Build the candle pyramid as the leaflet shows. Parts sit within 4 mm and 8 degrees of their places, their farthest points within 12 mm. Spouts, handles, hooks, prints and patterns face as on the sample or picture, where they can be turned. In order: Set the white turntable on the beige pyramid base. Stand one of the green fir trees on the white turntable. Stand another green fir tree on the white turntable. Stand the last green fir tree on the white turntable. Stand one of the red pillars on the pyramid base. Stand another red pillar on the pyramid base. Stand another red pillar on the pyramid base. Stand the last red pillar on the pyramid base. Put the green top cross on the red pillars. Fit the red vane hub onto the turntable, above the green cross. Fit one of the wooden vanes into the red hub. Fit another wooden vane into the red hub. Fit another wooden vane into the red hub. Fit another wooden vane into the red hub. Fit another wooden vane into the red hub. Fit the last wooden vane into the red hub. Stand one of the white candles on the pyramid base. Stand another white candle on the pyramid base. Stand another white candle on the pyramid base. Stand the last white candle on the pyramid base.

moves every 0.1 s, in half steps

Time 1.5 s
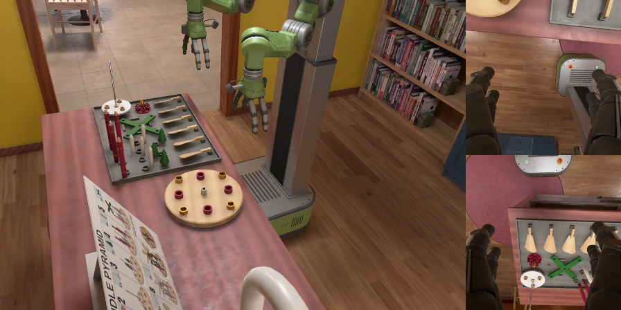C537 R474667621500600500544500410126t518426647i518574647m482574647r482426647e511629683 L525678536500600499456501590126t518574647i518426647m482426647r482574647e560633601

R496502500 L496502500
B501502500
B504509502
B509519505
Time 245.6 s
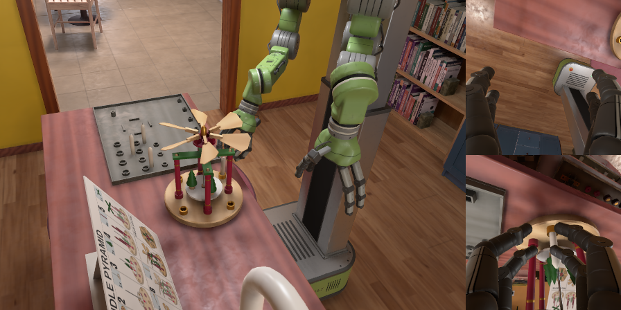C537 R507700515465586464572500430028t519478646i518522647m482518647r482482647e557645610 L564651423500600499438501578126t518574647i518426647m482426647r482574647e586614493

R410494556501536498500m500503499
R399492558501540498500r500499500
R393492560500542500500
R392490558502542501500
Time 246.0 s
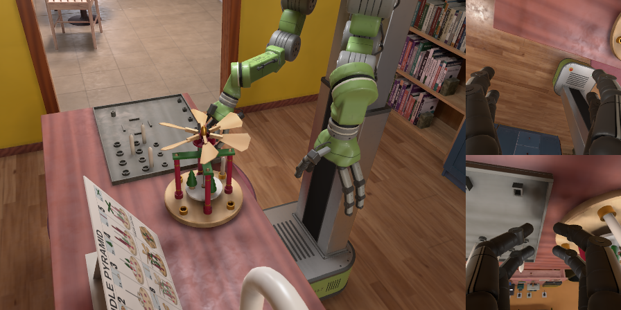C537 R487699527458587474550499414026t519480646i518521647m482521646r482479647e556645608 L564651423500600499438501578126t518574647i518426647m482426647r482574647e586613493

R387492538502542501500
R380490518502542501500
R380492503501542503500
R384492498499540502500
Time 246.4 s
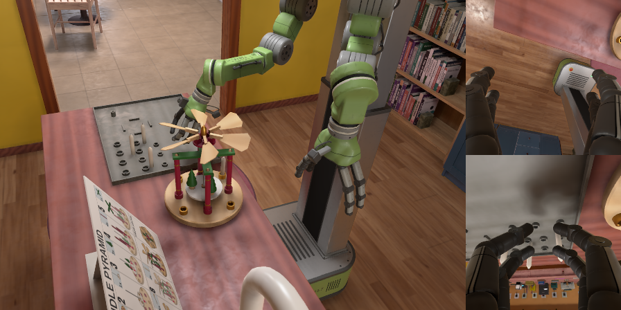C537 R464697533453587488523499403026t519480646i518521647m482521646r482479647e546644597 L564651423500600499438501578126t518574647i518426647m482426647r482574647e586613493

R396492496499536502500
R410490498499530502500
R427492498501524503500
R442492500501520503500
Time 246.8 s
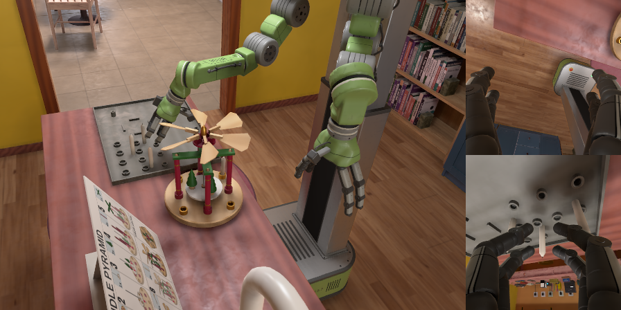C537 R444696533451587499501499400026t519480646i518521647m482521646r482479647e532640586 L564651423500600499438501578126t518574647i518426647m482426647r482574647e586613493

R459494501499516502500
R471496501499510502500
R486498503
hold
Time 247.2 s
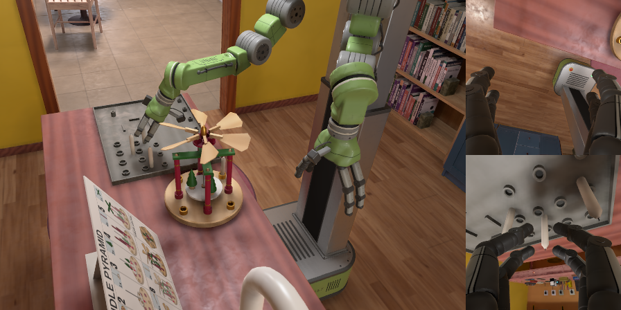C537 R437696534450587503493500400026t519480646i518521647m482521646r482479647e527637582 L564651423500600499438501578126t518574647i518426647m482426647r482574647e586613493

hold
hold
R492516499
R482532497
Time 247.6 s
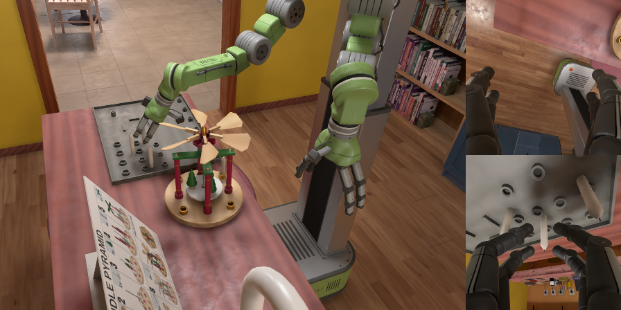C537 R436698533450587503493500400026t519480646i518521647m482521646r482479647e526637582 L564651423500600499438501578126t518574647i518426647m482426647r482574647e586613493

R477542499
R476540501
R481534503
R488522504
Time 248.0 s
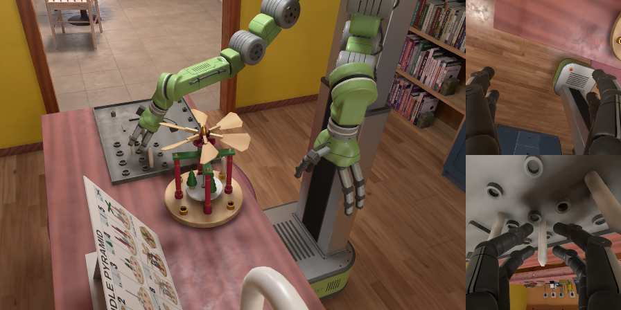C537 R431706533450587503493500400026t519480646i518521647m482521646r482479647e522636579 L564651423500600499438501578126t518574647i518426647m482426647r482574647e586613493

R496510505
hold
hold
hold
Rm500492501r500508500
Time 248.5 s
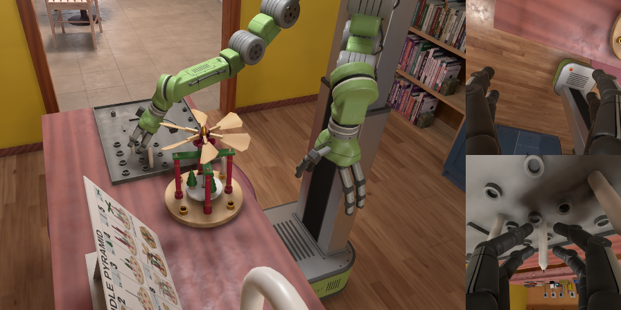C537 R431707533450587503493500400026t519480646i518521647m482521646r482479647e521636579 L564651423500600499438501578126t518574647i518426647m482426647r482574647e586613493

R501498503500502500500r500509500
R501498503m500491500r500509499
Rm500490498r500510498
Rm500489497r500511498
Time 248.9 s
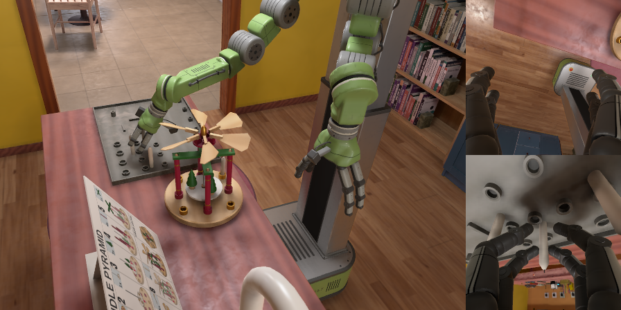C537 R431707533450587504492500400026t519480646i518521647m482513647r482487647e521636579 L564651423500600499438501578126t518574647i518426647m482426647r482574647e586613493

Rm500488497
hold
hold
hold
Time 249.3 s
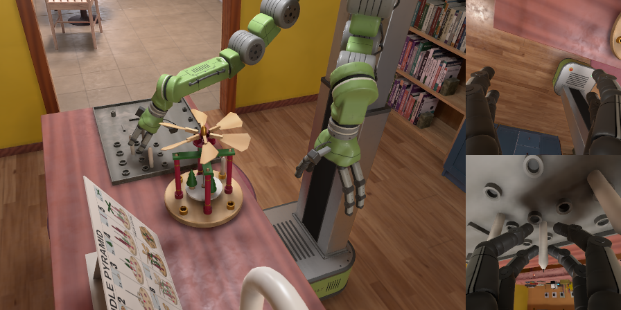C537 R431706533450587504492500400026t519480646i518521647m482512648r482487648e521636579 L564651423500600499438501578126t518574647i518426647m482426647r482574647e586613493

R500480500m500490496r500511496
R500458500
R502432501
R511422505498498499500
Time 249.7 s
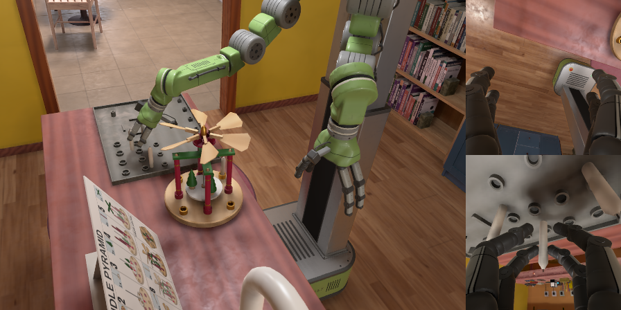C537 R431701533450587504492500400026t519480646i518521647m482512648r482487648e522635580 L564651423500600499438501578126t518574647i518426647m482426647r482574647e586613493

R540434512498496499500
R577460523501494498500
R607484528501494498500
R620496529500494500500
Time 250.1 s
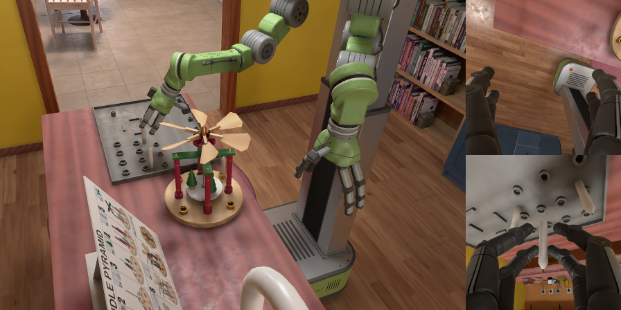C537 R441690535451587501496499400026t519480646i518521647m482512648r482487648e533639587 L564651423500600499438501578126t518574647i518426647m482426647r482574647e586613493

R626504525501494498500
R624506514501494498500
R619506484501494498500
R613506455501492498500
